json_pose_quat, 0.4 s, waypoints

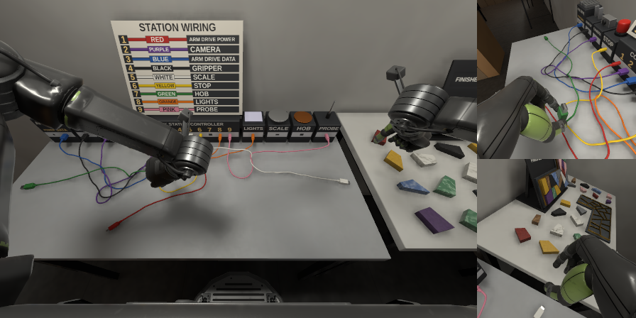R 479 -423 1025, 34 3 -94, 9 -100 0, 16, tips 15 25 124, 15 68 125, 6 44 74, -10 40 66, -21 39 59. L 419 198 958, 43 3 -90, 10 -99 1, 5, tips 15 -33 124, 15 -61 125, 7 -45 63, -10 -43 56, -22 -42 51. Base. Head 0 51. Camera 99 -2 1415, 62 0 -78, 0 -100 0
{"right": {"position": [0.479, -0.423, 1.025], "rotation": [0.010, -0.984, -0.042, -0.175], "gripper": 0.016, "thumb": [0.015, 0.025, 0.124], "index": [0.015, 0.068, 0.125], "middle": [0.006, 0.044, 0.074], "ring": [-0.010, 0.040, 0.066], "little": [-0.021, 0.039, 0.059]}, "left": {"position": [0.419, 0.198, 0.958], "rotation": [0.004, -0.974, -0.051, -0.219], "gripper": 0.005, "thumb": [0.015, -0.033, 0.124], "index": [0.015, -0.061, 0.125], "middle": [0.007, -0.045, 0.063], "ring": [-0.010, -0.043, 0.056], "little": [-0.022, -0.042, 0.051]}, "base": [0.000, 0.000, 0.000], "head": [0.002, 0.897]}

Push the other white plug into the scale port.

{"right": {"rotation": [0.009, -0.984, -0.042, -0.175], "thumb": [0.014, 0.026, 0.124], "middle": [0.006, 0.043, 0.074], "ring": [-0.010, 0.041, 0.066]}, "left": {"position": [0.417, 0.233, 0.906], "rotation": [-0.048, -0.960, 0.173, -0.216], "gripper": 0.000, "thumb": [0.016, -0.041, 0.122], "index": [0.017, -0.051, 0.122], "ring": [-0.011, -0.042, 0.056], "little": [-0.021, -0.042, 0.051]}}
